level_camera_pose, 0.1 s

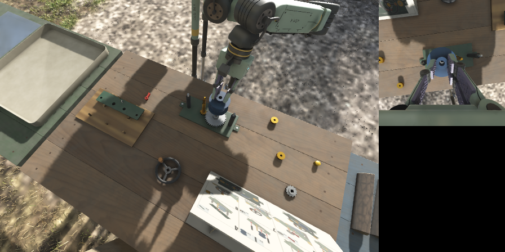R 96 500 342, -19 95 -26, -81 0 58, 26. Base. Camera 1496, -2 91 41, 100 2 0
R524625336481595474419500558026 B500500500

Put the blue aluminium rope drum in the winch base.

R524625336481595474419500558000
